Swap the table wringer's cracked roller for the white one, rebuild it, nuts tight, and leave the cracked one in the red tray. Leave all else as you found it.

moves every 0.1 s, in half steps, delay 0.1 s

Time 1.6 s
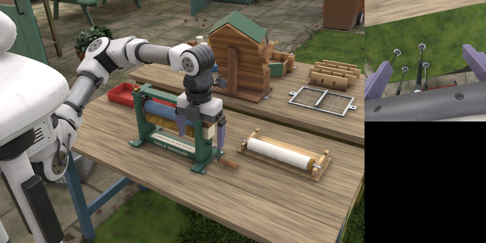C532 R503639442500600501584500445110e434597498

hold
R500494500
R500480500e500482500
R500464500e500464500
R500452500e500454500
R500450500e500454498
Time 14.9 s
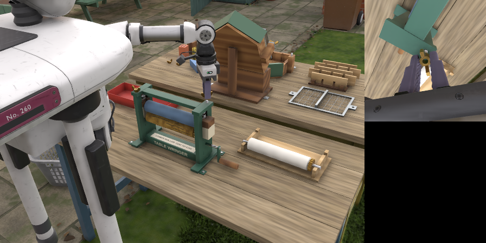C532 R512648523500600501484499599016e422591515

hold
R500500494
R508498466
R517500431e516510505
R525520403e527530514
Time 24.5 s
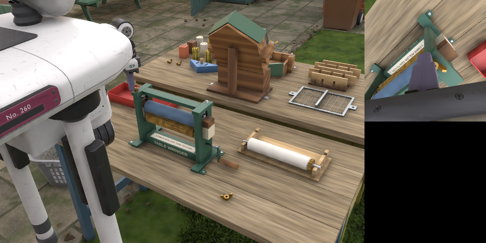C532 R442650547500600501458499591000e371594491

R546500529500496500500
R525500548500496500500
R496500554500496500500
R465500542500496500500
R446500520502496500500
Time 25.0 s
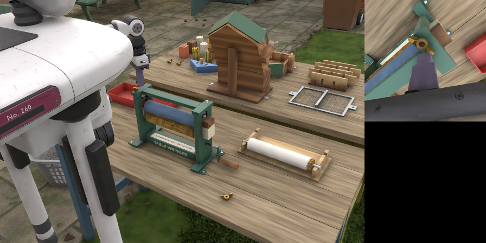C532 R448650556500600500455500589000e379594498

R451500489502494500500
R462498465
R478500470500498500500
R493500487
hold
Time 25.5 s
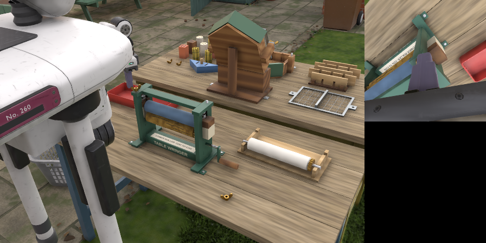C532 R438650553500600501451499587000e372594492

hold
R502490498500500500530
R502480498
R510484499500502500500
R520494499500504500500
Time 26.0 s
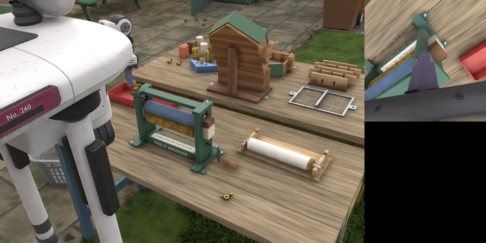C532 R439647553500600501451499587003e372593491

R526500498500506500500
R524502498500506500500
R514510499
R504522500
R500528500
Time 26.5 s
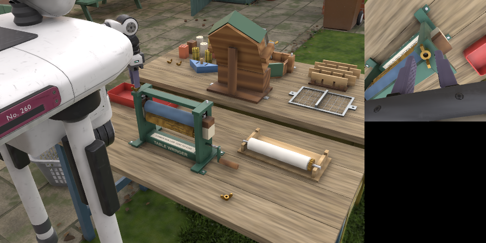C532 R444648552500600501455499589030e375593494

R500524500500500500470
R500514500
hold
hold
hold
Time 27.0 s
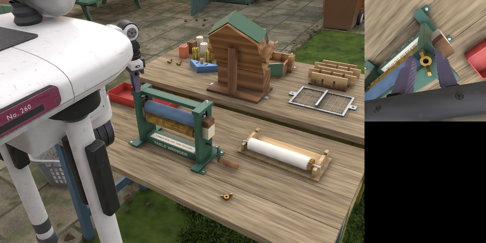C532 R444653552500600501455499589024e374595495

hold
R500500498500494500500
R500500498498458500500
R500500498498416500500
R500500498500394500500e502482494
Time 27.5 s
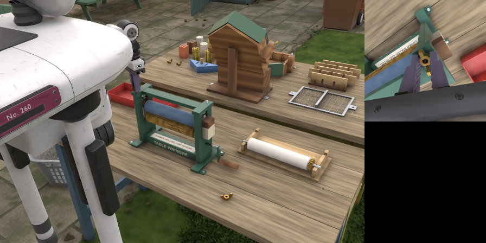C532 R444653553499600501437499578016e375594495

R500500498500390500500e498502500
R500500498498388498500
R500500498498386498500e500502500
R500500498500386500500e500506502
R500498498500388500500
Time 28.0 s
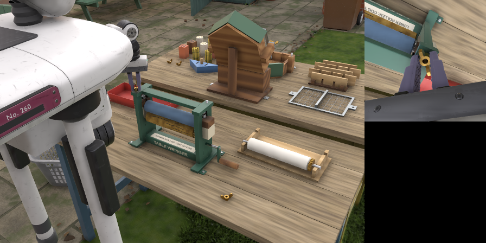C532 R444653553500600501401500486016e375592494

R500498498498388500500e502496500
R500498498498388500500e500506502
R502498498500388500500
R502498498500388500500e500504502
R502498500500394500500
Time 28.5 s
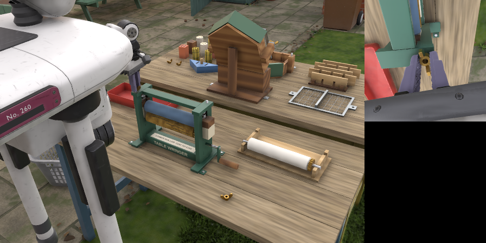C532 R444652552499600501462501408016e375591494

R500498500498408498500e500494498
R500484500500444498500
R500472500500478500500
R500478500
hold
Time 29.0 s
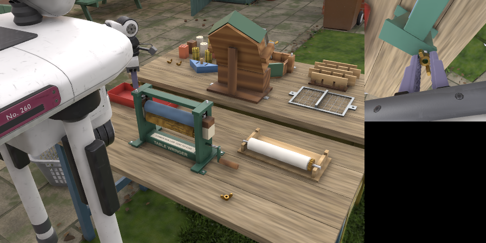C532 R444648552500600501516501401016e376589493

hold
R465502510500502500500
R429510519500506500500
R406536526500508498500
R400566529500512500500
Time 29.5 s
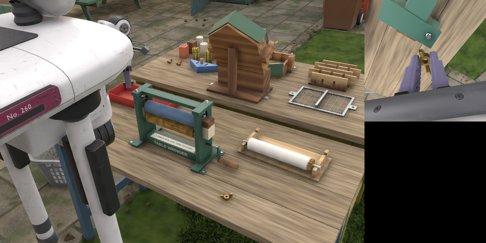C532 R434650555500600501513501401016e373590491

R408594526500514502500
R422610521502516502500e469566490
R433618515502516500500
R439622514500516500500
R441624514500516500500
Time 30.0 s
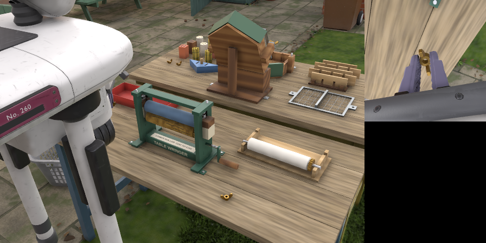C532 R412677561500600500500500400016e363605487

R445622514502514500500
R451608511502510502500
R461592507502506502500
R478572504500504500500
R492556501500502500500
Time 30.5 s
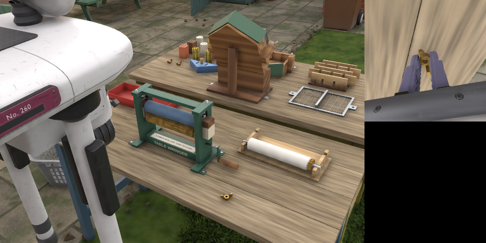C532 R399707564499600501490500400016e361621486

R500538502
R500526500500500500516
R500512500
R500504500
hold
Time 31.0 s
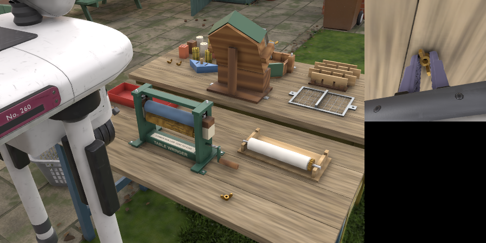C532 R398714564499600501489500401016e362627487

hold
hold
hold
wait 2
R500476500500500500524
R502450498
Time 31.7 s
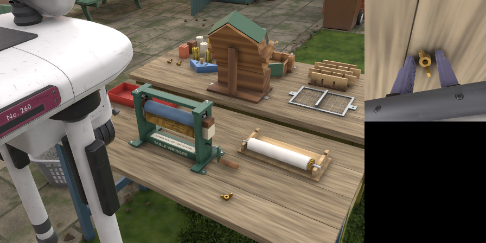C532 R398715564499600500489500401032e362627487

R519436493
R539430489500504500500
R557410488500510500500e502456500
R567392485500514500500
R569382485500516500500
